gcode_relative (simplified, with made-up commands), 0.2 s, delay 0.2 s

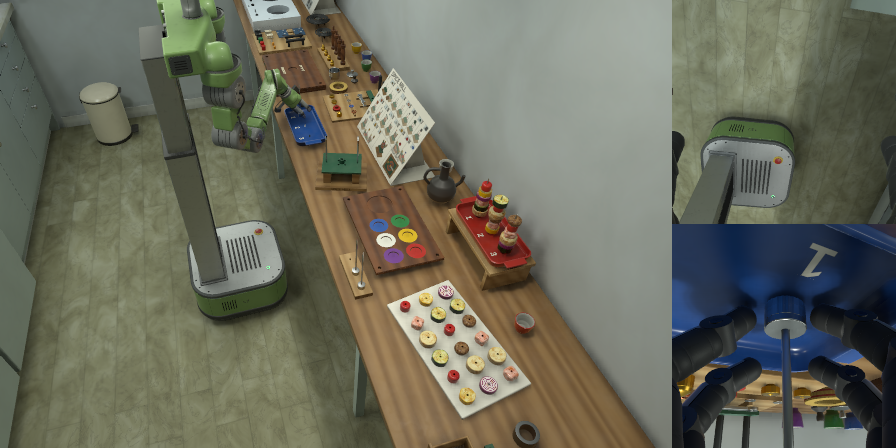R 430 206 885, 52 24 -82, -41 91 1, 31, tips 18 -24 147, 18 24 147, -18 24 147, -18 -23 147. L 95 749 934, 0 0 -100, 100 10 0, 126, tips 18 74 147, 18 -74 147, -18 -74 147, -18 74 147. Base. Camera 4 -1731 2141, 20 67 -71, 96 -29 0

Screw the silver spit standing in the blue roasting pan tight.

T1 G91 G1 X-3.9 Y2.7 Z-0.6 A0.0 B0.0 C23.5 S31.4
T2 G91 G1 X0.2 Y0.3 Z-0.3
